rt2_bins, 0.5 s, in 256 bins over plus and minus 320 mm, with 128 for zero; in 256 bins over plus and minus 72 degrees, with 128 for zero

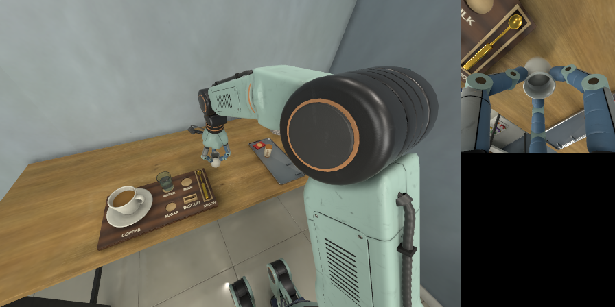R 534 69 111, 12 2 -99, 39 -92 3, 32, tips 0 -24 146, 22 13 146, -20 12 145. Base. Head -22 43. Camera 91 179 550, 68 -27 -68, -37 -93 0

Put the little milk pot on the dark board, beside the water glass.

0 125 170 123 128 128 149 224 128 128 128 128 128 128 128 128 128 128 128 128 128 128
